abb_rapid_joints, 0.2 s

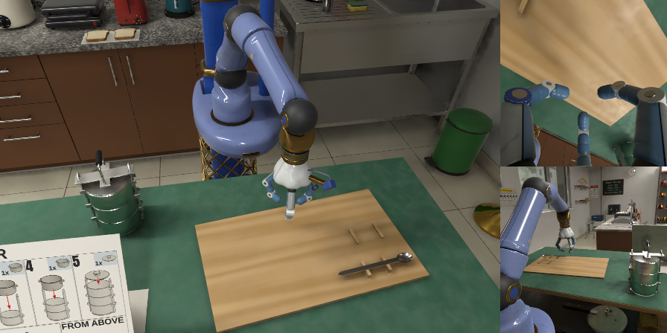R joints 1 37 12 73 -11 67 89, 621 51 120, 7 -4 -100, 23 -97 6, 46, tips 0 -31 133, 27 15 133, -27 15 133. Torso joints 497. Base. Camera 1197 -156 800, -73 14 -67, 19 98 0
MoveAbsJ [0.9,37.0,12.1,73.3,-11.1,66.9,89.2], vmax, fine, tool0;
g_MoveTo 45.8;
Set_thumb [0.0,-31.1,132.6];
Set_index [26.7,15.2,132.8];
Set_middle [-26.9,15.2,132.8];
Set_torso [496.7];
Set_base [0.0,0.0,0.0];

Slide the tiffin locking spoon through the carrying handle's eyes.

MoveAbsJ [-2.3,41.8,10.5,68.3,-9.0,68.8,98.7], vmax, fine, tool0;
g_MoveTo 46.1;
Set_thumb [0.0,-31.1,133.2];
Set_index [27.3,15.6,133.2];
Set_middle [-27.2,15.3,132.9];
Set_base [0.1,0.0,0.0];
